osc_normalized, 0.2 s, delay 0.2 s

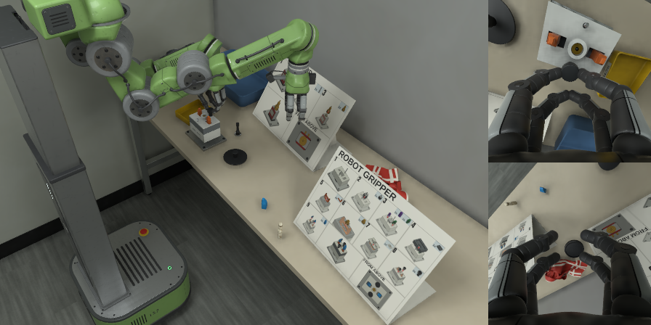R 519 -452 321, 0 0 -100, 59 81 0, 30, tips 19 -23 147, 18 23 147, -18 22 146, -18 -23 147. L 480 -43 127, 0 0 -100, -32 95 0, 17, tips 18 17 146, 18 -17 146, -18 -5 145, -18 4 146. Base. Camera -256 -1252 1124, 43 60 -68, 81 -59 -1

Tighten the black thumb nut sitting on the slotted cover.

[0.000, 0.000, 0.000, 0.000, 0.000, 0.000, 0.53, 0.000, 0.000, 0.000, 0.000, 0.000, 0.000, 0.000, 0.000, 0.000, 0.000, 0.000, 0.000, 0.006, -0.019, 0.000, 0.001, 0.001, -0.230, 0.96, 0.000, 0.000, 0.000, 0.000, 0.000, 0.000, 0.000, 0.000, 0.000, 0.000, 0.000, 0.000, 0.000, 0.000, 0.000]
